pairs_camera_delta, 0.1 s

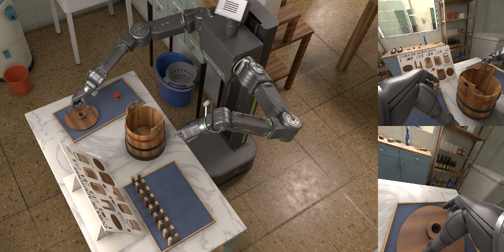R -521 -72 1945, -3 84 53, -100 0 -6, 61, tips 13 -10 103, 13 89 104, 5 37 62, -8 34 55, -18 32 50. L -24 21 1634, -34 10 94, 84 -41 35, 61, tips 13 11 103, 13 -89 104, 5 -36 63, -9 -34 55, -18 -33 50. Base. Camera 1637, 6 -58 -82

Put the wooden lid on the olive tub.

R: position x=-1 y=-1 z=+2 thumb thumb_x=+0 thumb_y=+0 thumb_z=+0 index index_x=+0 index_y=+0 index_z=+0 middle middle_x=+0 middle_y=+0 middle_z=+0 ring ring_x=+0 ring_y=+0 ring_z=+0 little little_x=+0 little_y=+0 little_z=+0 | L: position x=-1 y=-2 z=+1 grip=-1 thumb thumb_x=+0 thumb_y=+0 thumb_z=+0 index index_x=+0 index_y=+1 index_z=+0 middle middle_x=+0 middle_y=+0 middle_z=+0 ring ring_x=+0 ring_y=+0 ring_z=+0 little little_x=+1 little_y=+0 little_z=-1 | base forward=+0 left=+0 turn_left=+0.0
